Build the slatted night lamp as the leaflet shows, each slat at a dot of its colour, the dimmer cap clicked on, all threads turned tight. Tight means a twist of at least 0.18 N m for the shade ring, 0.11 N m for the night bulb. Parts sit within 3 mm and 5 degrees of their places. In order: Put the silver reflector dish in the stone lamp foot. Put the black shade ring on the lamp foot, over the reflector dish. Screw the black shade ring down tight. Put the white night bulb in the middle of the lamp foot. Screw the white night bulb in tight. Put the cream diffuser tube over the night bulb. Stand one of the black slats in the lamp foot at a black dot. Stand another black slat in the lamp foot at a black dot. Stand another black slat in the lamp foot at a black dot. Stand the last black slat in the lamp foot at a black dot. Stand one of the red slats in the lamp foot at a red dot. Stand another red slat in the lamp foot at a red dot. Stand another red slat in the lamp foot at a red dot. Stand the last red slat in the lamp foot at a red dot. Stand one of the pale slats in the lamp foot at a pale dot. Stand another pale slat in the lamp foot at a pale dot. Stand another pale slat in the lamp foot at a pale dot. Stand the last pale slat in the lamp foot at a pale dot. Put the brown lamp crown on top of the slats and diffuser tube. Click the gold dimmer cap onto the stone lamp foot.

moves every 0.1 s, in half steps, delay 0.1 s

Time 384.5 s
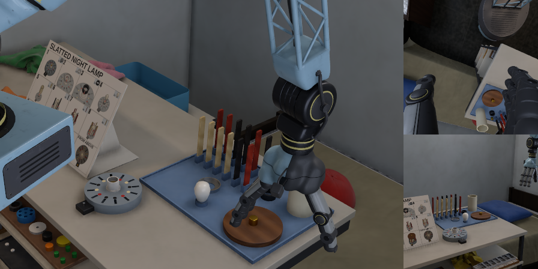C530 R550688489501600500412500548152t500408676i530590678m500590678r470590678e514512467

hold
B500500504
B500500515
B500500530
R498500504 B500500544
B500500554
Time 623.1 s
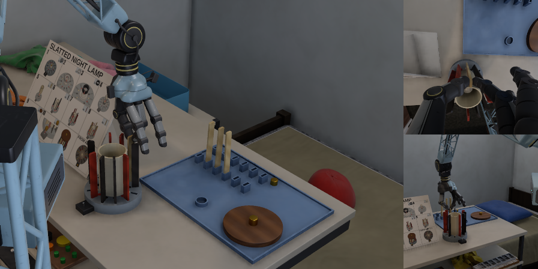C530 R463718621508599490567488427004t500485676i530594677m500513678r470595676e393567579

Rt500498499m500502499
Rt500497499
Rm500502500
Rt500499500i500510495r500510495
Rt500499501i500517491r500517491
R500492500i500519489r500523486
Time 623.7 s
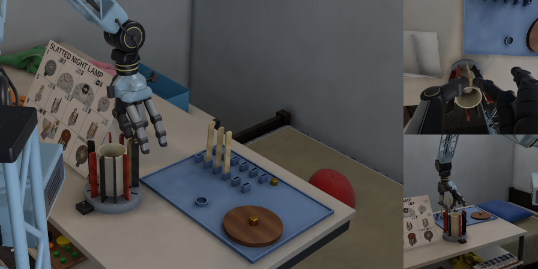C530 R463718621508599490567488427009t500483675i530599675m500515677r470600674e393567579

R500484500i500516489r500519487
R500470498i500513490r500510492
R502462500i500511491r500506494
R512460505r500505496
R527462513r500505496
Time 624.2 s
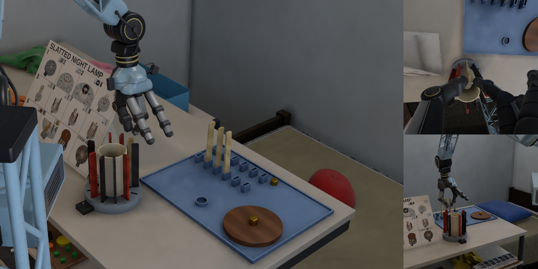C530 R463712621508599491567488427010t500482676i530622659m500515677r470618663e392563577

R551470528500500502500i500502498
R576480540r500504496
R595492550502500502500
R607498556504500502500
R611500556504500502500
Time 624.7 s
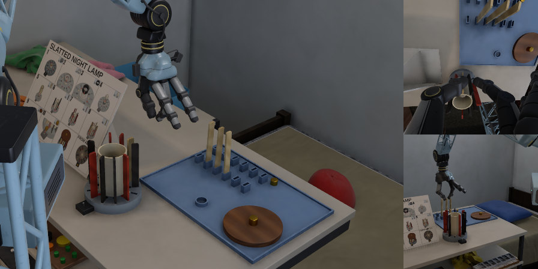C530 R481706631506599491567489427010t500482676i530624657m500515677r470624658e402565579

R612504558504500502500e586556527
R610512558506500501500
R607518556506500501500
R593522548
R576528540504500500500
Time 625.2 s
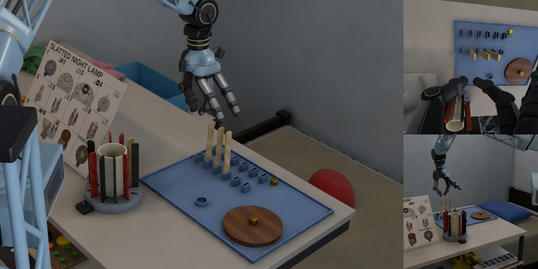C530 R512709647504600493568492427010t500482676i530624657m500515677r470625657e430585587

R547534527
R525534513
R508522505
hold
hold
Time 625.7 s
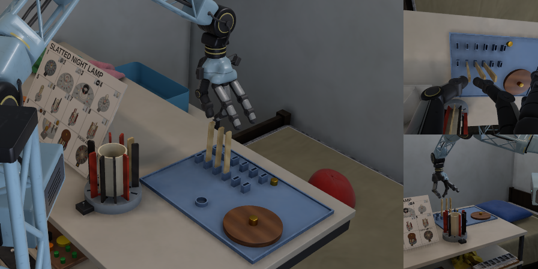C530 R519715651504600494568493427010t500482676i530624657m500515677r470625657e438593588

hold
hold
R498510500t500498500m500503501
R498522498498502498500
R498530498498504498500
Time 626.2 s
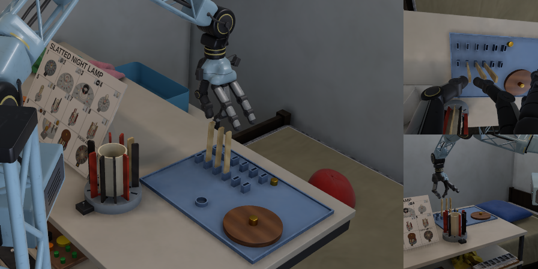C530 R519717650505600495567493427011t500482676i530624657m500516678r470625657e438593588

R498526500498504498500
R498516498t500499500m500501500
hold
hold
hold
R500500500t500504500m500496500
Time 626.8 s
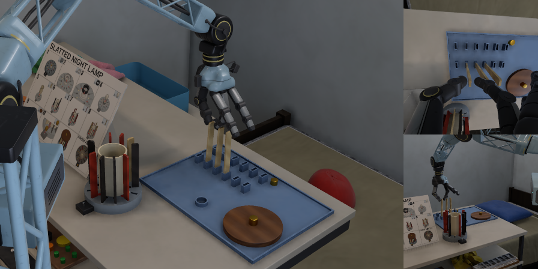C530 R519721650506600494566491425015t500480676i530624657m500518678r470625657e437597590

Rt500505500m500494500
Rt500505500
Rt500505500m500494500
Rt500505500m500494500
Rt500502500m500497500
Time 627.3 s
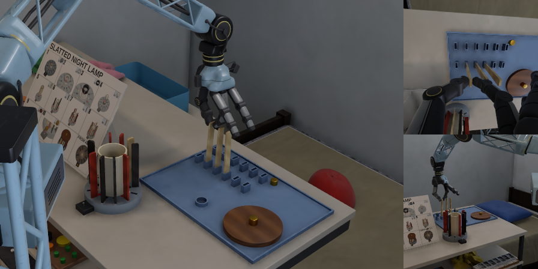C530 R519721650506600494566491425004t500485676i530624657m500512679r470625657e437597590

Rt500505498i500498502m500491496r500498502
Rt500510495i500495505m500483491r500494505
Rt500514493i500493506m500478488r500493506
Ri500492506r500492506
R500500502t500514494i500492506m500478489r500492506
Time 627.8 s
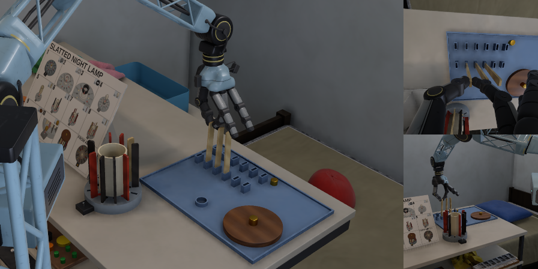C530 R519721650506600494566491425000t500487675i530619662m500510678r470619661e437597590

R497500508i500492506r500492506
R495500508i500492505r500492505
Ri500492505r500492505
R500490500i500492505r500492505
R500474500i500492505r500492505
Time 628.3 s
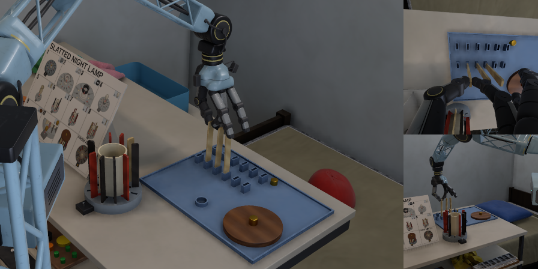C530 R518721651506600493566491425000t500487675i530607670m500510678r470607669e437597590

R500458500i500492505r500492505
R500452500i500493504r500492504
R494454495e484474496
R487458489498504500500
R471464473498512500500r500497501
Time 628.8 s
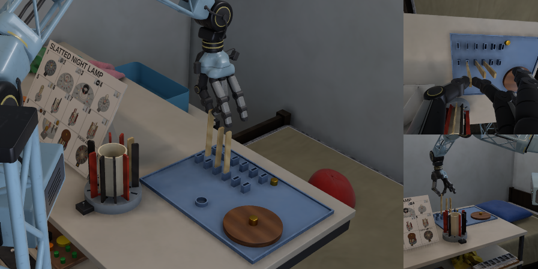C530 R518710651506600494566491425000t500487675i530598675m500510678r470597675e435591588

R451472454500522500500
R434478437500534500500
R420484425498546500500
R410490418498556500500
R408494416498562500500
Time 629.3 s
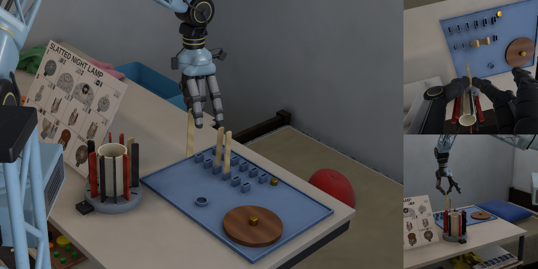C530 R501704636504600492541492409000t500487675i530598676m500510678r470594676e420577585

R409498414498564500500e416466481
R410502416496562500500
R412508418496558502500
R418512423498550502500
R431518434498538500500
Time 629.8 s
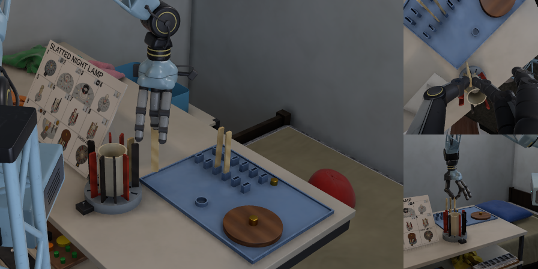C530 R478705614499600491486491401000t500487675i530598676m500510678r470594676e399566579

R447526450498524500500
R465534468498512502500
R485538486
R496530496498502502500
R500514500
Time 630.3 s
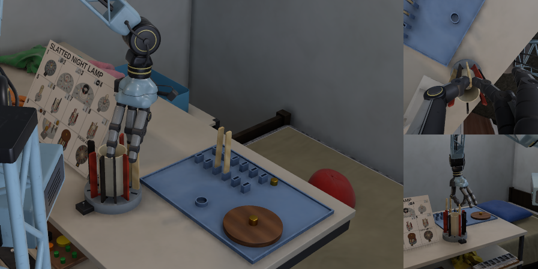C530 R467713604497600491471491405000t500487675i530598676m500510678r470594676e392565577

hold
hold
hold
R498500500
R494502501498500500500
R494504501498500502500
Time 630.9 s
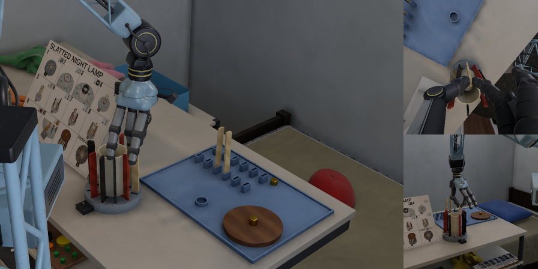C530 R467714604497599491470490405000t500487675i530598676m500510678r470594676e392566578

R496506502
R500506500
R500508500
R500510500e495510506
R500512500
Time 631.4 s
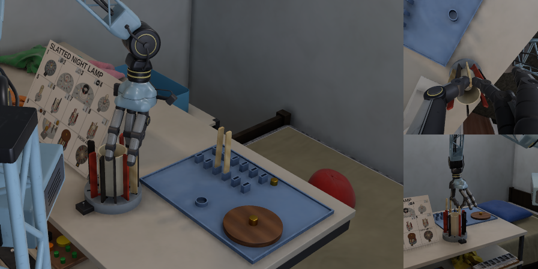C530 R466716604496599490470489405000t500487675i530598676m500510678r470594676e392567579

R500512500
R500510500
R500508500
hold
hold
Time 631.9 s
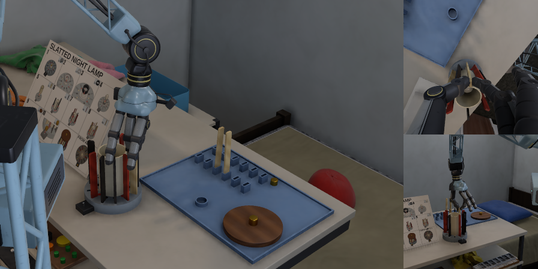C530 R466718604496599490471489405000t500487675i530598676m500510678r470594676e392570580

hold
Rt500507497m500489495
Rt500499500m500499500
Rm500501500
Rt500499500
Rm500500499
Rt500499500m500501500
Rt500497500m500503500
Rt500496500
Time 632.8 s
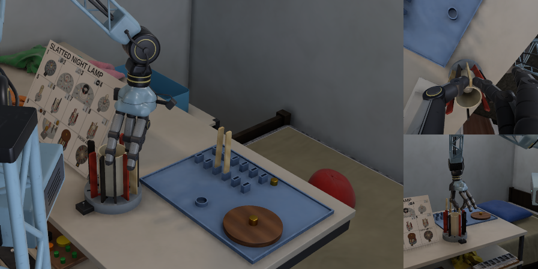C530 R466719604496599490471489405005t500485676i530598676m500513678r470594676e392570580

Rt500498500i500502499r500502499
Ri500514492r500515492
R500496500i500520487r500520489
R500488500i500520487r500518490
R500478500i500513490r500515490
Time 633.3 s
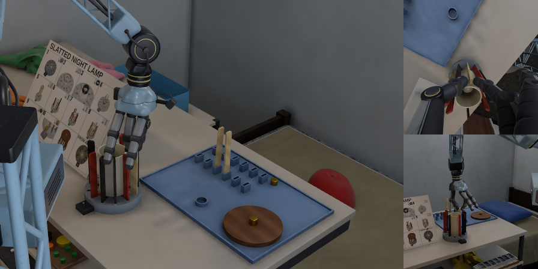C530 R466717604496599490470489405010t500482676i530615665m500515678r470612667e392569580

R500468498i500509493r500512491
R504462502i500506495
R513460507500496500500r500505495
R530466519500490500500
R551476534500482500500
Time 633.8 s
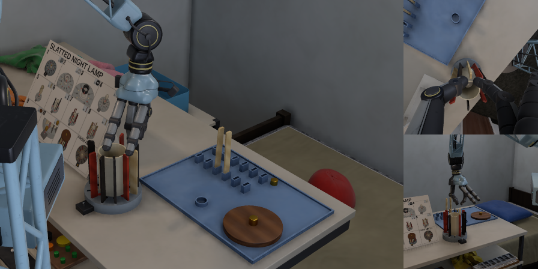C530 R468709605496599490472489404010t500482676i530624657m500515678r470623658e391565577

R571484548502470500500
R589492556502458500500
R596496561502448500500e570528522
R598500563504440500500e574530520
R598504565504438500500e581530517
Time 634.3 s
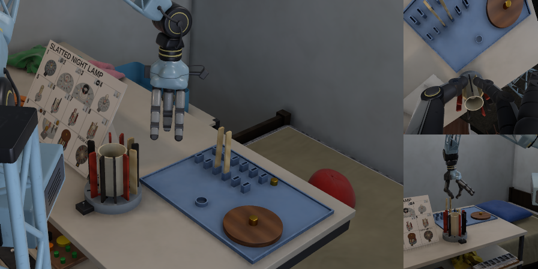C530 R489706619500599490508490401010t500482676i530625657m500515678r470624657e405569581

R600506565504438500500
R598510563504442500500
R596514563506448501500
R587520556506456501500
R572524546504468500500
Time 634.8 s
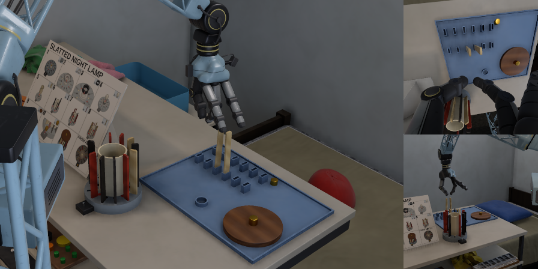C530 R515708636503600493557492419010t500482676i530625657m500515678r470624657e428579585

R551530534504480498500
R528532521504490498500
R511526509
R502514502
hold
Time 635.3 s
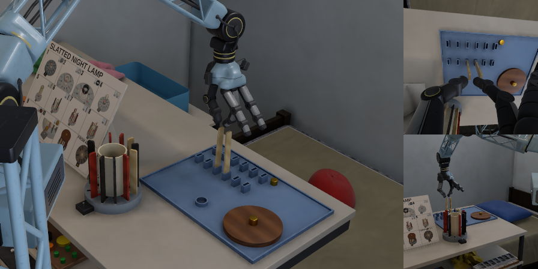C530 R525715642504600495568493427010t500482676i530625657m500515678r470624657e441589587

hold
R500500500500500500500
hold
R500506500t500498500m500503500
R500516500498502498500
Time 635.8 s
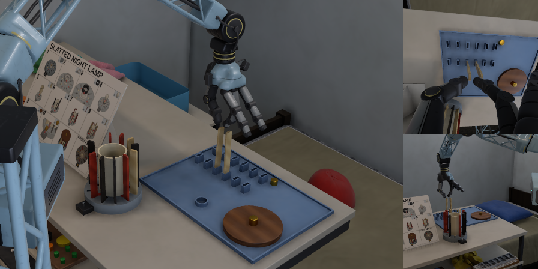C530 R525715643504600495568493427010t500482676i530625657m500515678r470624657e441589587

R500524500498504498500
R498528500498504498500
R498522498498502498500
hold
R500502500
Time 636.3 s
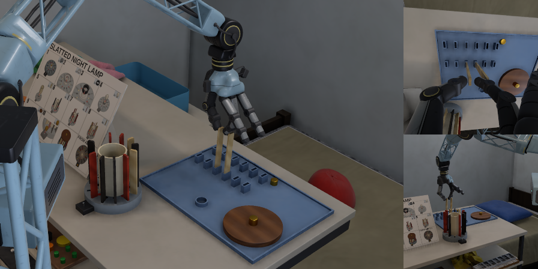C530 R525721642506600493566491425015t500480676i530625657m500518678r470624657e441594588

hold
hold
Rt500504500m500496500
Rt500505500m500494500
Rt500505500
Rt500505500m500494500
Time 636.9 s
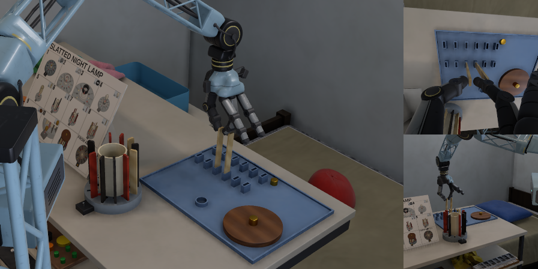C530 R525721642506600493566491425008t500483676i530625657m500514679r470624657e441594588

Rt500505500m500494500
Rt500501500m500498499
Rt500505498i500499501m500491496r500498502
Rt500510495i500495504m500483491r500495504
Rt500514493i500491507m500477488r500493506
Ri500492507m500478489r500492506
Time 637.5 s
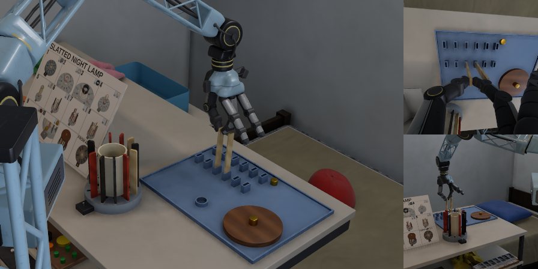C530 R525721642506600493566491425001t500486676i530623658m500511678r470623658e441594588

R498500502i500492506r500492506
R495500506t500513494i500492506r500492506
R495500508i500492506r500492505
Ri500492505r500492505
R500490502i500494504r500492505
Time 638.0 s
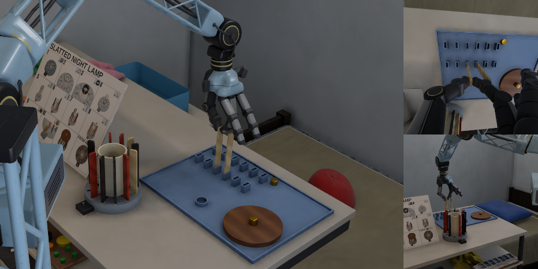C530 R525721643506600493566491425000t500487675i530611668m500511678r470611667e440594588

R500474500i500498501r500492505
R500458500i500497502r500492504e490480497
R500452500r500492504
R498448500r500493504
R496440498
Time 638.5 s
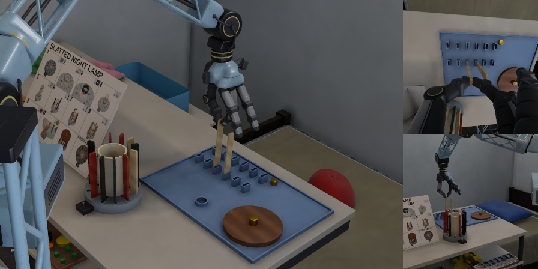C530 R524714644506600493566491426000t500487675i530604672m500511678r470599674e438590588

R488432497500496500500i500500499
R477432493500492500500
R463434492498488500500i500500499
R453438489498482500500i500496502
R439440483498474500500i500493503
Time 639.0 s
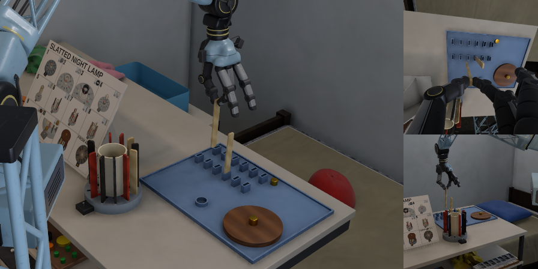C530 R520697642507600494570491429000t500487675i530603673m500511678r470595677e432577584

R426442480500466502500
R410446476500454502500
R400454473498444500500i500498501e433418453
R393460470498436500500e433420447
R387466470498428500500
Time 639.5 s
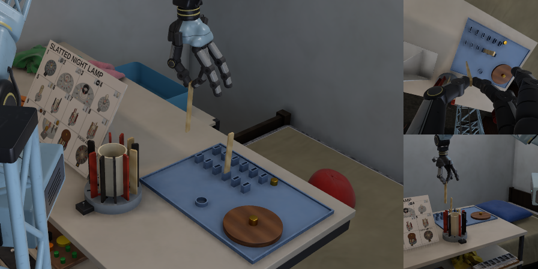C530 R499683637509600497591491459000t500487675i530596676m500511678r470595677e417556573

R385470470498424502500
R383472467498424502500
R385476470498426502500
R389478470498432502500
R398486473498442502500
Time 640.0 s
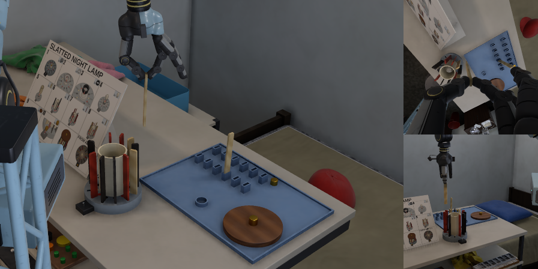C530 R468675629510599503596490526000t500487675i530595676m500511678r470595677e406535555

R408498476500452500500
R422516480500462500500
R434534481498472502500
R449552487498482502500
R467568490500488502500
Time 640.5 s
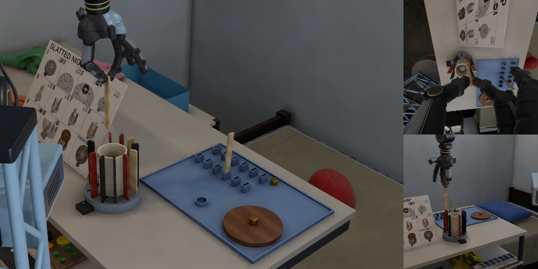C530 R445677622508599506577490563000t500487675i530595676m500511678r470595677e401527545

R481584494
R490600497
R498604500500500500500
R500598500
R500582498
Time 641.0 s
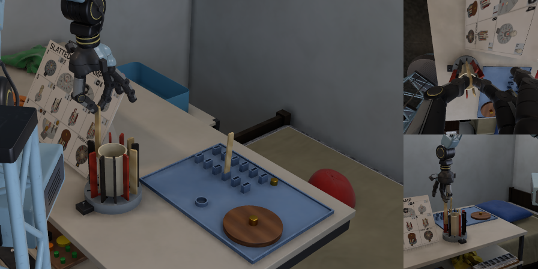C530 R439700621508600506573490568000t500487675i530595676m500511678r470595677e402538557

R500560498
R500536498
R500514500
hold
hold
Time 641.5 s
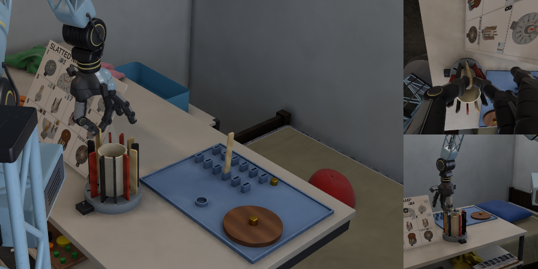C530 R439714621508600506573490568000t500487675i530595676m500511678r470595677e405546566

hold
R500500500
R500500500502498498500
R500502500503496494500
R498504498
R498506498
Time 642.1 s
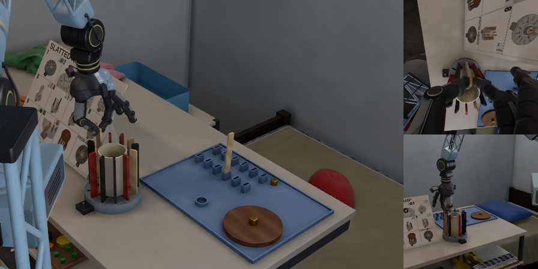C530 R439714621510599507572488569000t500487675i530595676m500511678r470595677e404546565

R502508500
R502510500
R500510500
R500510500
R502510500
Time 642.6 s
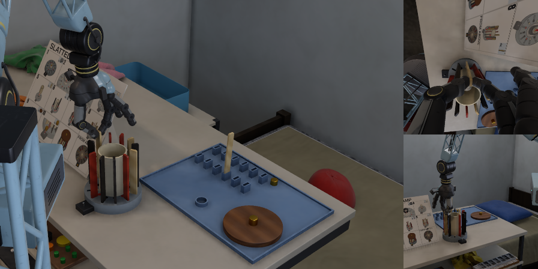C530 R439717621510599507572488569000t500487675i530595676m500511678r470595677e404547567

R500510500
hold
hold
hold
Rt500510496m500483493
Rt500503499m500494498
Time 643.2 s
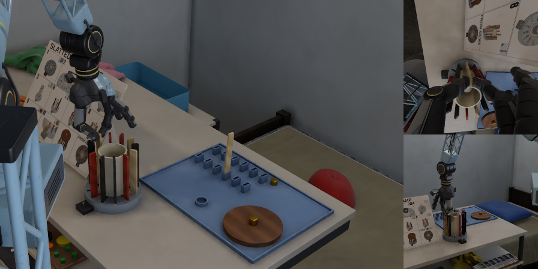C530 R439718621510599507572488569000t500487675i530595676m500511678r470595677e404549568

Rt500499500m500501500
hold
Rt500499500
Rm500500499
Rt500497499m500502499
hold
Rm500502500
Rt500499500i500511494r500511494
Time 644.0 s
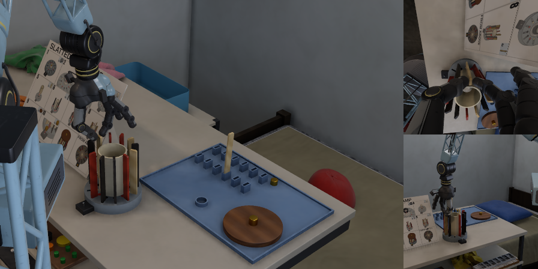C530 R439718621510599507572488569008t500483675i530595676m500514677r470595677e404549568

Ri500519489r500517491
R500492500i500520488r500523486
R500484500t500499501i500519488
R500470498i500513491r500511492
R502456498i500509493r500507493
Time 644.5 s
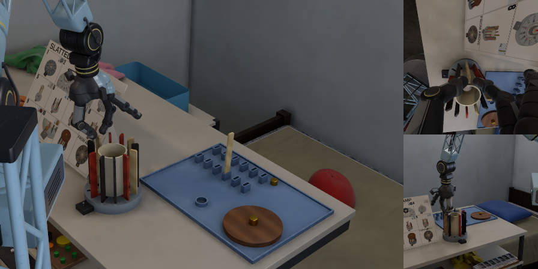C530 R439716621510599507572488569009t500482675i530618662m500515678r470617663e404548567

R502432500m500501500r500506495
R500416500
R502416500i500502498e479454451
R508430501500498500500r500504496e488464461
R526456505500492500500
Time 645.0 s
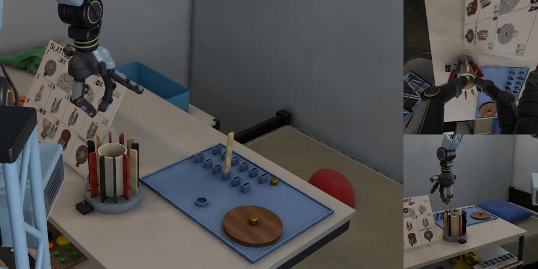C530 R440697621510599508572487569011t500482676i530623659m500516678r470623659e401537556

R546480507500486500500
R569500511500476500500i500503497r500504496e551504510
R585508513500468500500e571512516
R591512514500462502500e575516518
R591512512500458502500e567518517
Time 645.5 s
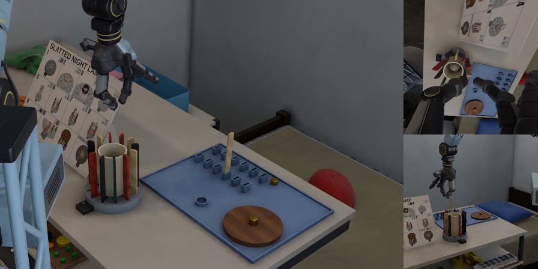C530 R456694624508599510556487582011t500482676i530622659m500516678r470622660e411535555

R587512511500454500500e569518515
R585514511502452500500e584518507
R585512511502452500500e595518500
R587512511502452502500e599520496
R589512514502448502500
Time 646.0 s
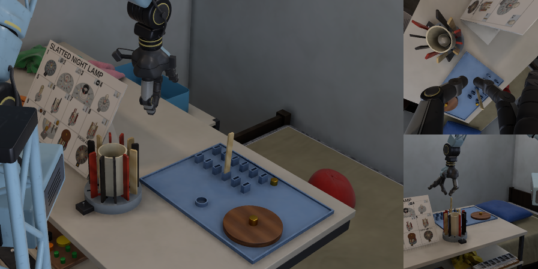C530 R479697627503599512516488598011t500482676i530622659m500516678r470622659e431540558

R591514514500446500500r500504496
R599516513500444500500
R607518515502440502500
R617524517502438502500
R621530517502442500500
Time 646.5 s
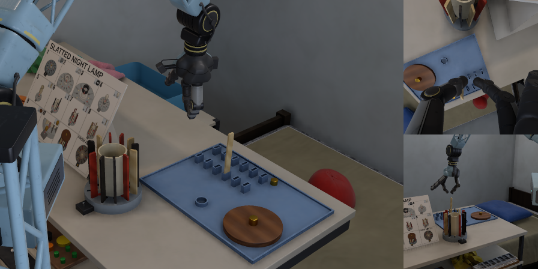C530 R505702631496599511464488593011t500482676i530622659m500516678r470622659e458549557

R611536518502450500500
R591538514502462500500
R569540509502476500500
R542542506502488500500
R520536504502494500500
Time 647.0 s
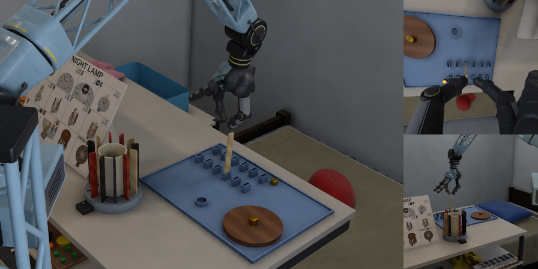C530 R530712634491599509434487574011t500482676i530622659m500516678r470622659e482568557

R506520501500498498500
hold
hold
hold
R500510500500502498500t500498500m500502500
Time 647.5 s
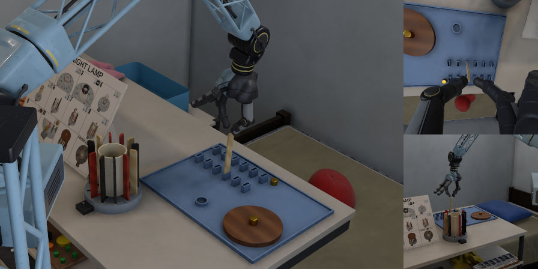C530 R531715634492599509432488573011t500482676i530622659m500516678r470622659e484573557

R500520500498504498500
R498526500496504498500
R498524502496504498500
R498516500
hold
